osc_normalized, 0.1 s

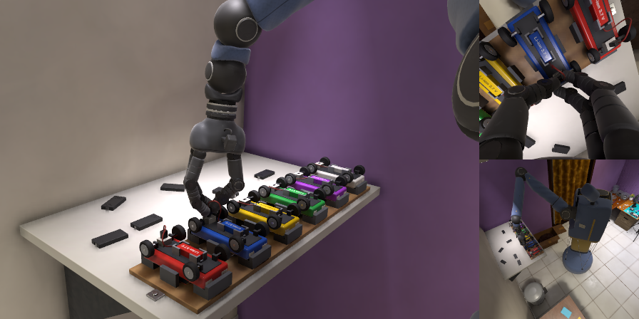R 385 -660 885, 10 13 -99, 96 24 13, 0, tips 0 -9 174, 15 14 178, -15 -1 173. Base. Camera 356 109 1231, -4 -95 -31, -100 3 3

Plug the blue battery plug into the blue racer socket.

[0.000, 0.000, -0.012, 0.000, 0.000, 0.000, 1.00, 0.000, 0.000, 0.000, 0.000, 0.000, 0.000, 0.000, 0.000, 0.000, 0.000, 0.000, 0.000]
